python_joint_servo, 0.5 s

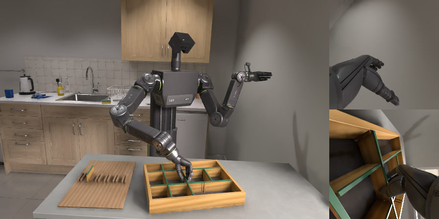R joints 46 50 -60 84 -97 42 104, 584 -243 40, 48 -13 -87, 10 99 -9, 1, tips 13 32 105, 18 48 106, 4 45 105, -10 42 102, -24 42 92. L joints 40 -4 21 138 118 72 -92, 399 477 482, 77 63 3, 63 -77 0, 81, tips 13 10 103, 18 -89 104, 3 -90 105, -11 -90 102, -24 -88 86. Torso joints 800. Base. Camera 1294 -730 578, -86 45 -24, 46 89 3
right.servo_j([0.795, 0.875, -1.051, 1.463, -1.693, 0.738, 1.808])
right.gripper.move(0.001)
right.move_thumb(0.013, 0.032, 0.105)
right.move_index(0.018, 0.048, 0.106)
right.move_middle(0.004, 0.045, 0.105)
right.move_ring(-0.010, 0.042, 0.102)
right.move_little(-0.024, 0.042, 0.092)
left.servo_j([0.690, -0.069, 0.371, 2.407, 2.058, 1.252, -1.604])
left.gripper.move(0.081)
left.move_thumb(0.013, 0.010, 0.103)
left.move_index(0.018, -0.089, 0.104)
left.move_middle(0.003, -0.090, 0.105)
left.move_ring(-0.011, -0.090, 0.102)
left.move_little(-0.024, -0.088, 0.086)
torso.move(0.800)
base.move(0.000, 0.000, 0.000)

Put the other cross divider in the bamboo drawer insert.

right.servo_j([0.792, 0.873, -1.051, 1.458, -1.693, 0.734, 1.803])
right.gripper.move(0.014)
right.move_thumb(0.013, 0.025, 0.105)
right.move_index(0.018, 0.054, 0.106)
right.move_middle(0.004, 0.053, 0.105)
right.move_ring(-0.010, 0.051, 0.102)
right.move_little(-0.023, 0.051, 0.091)
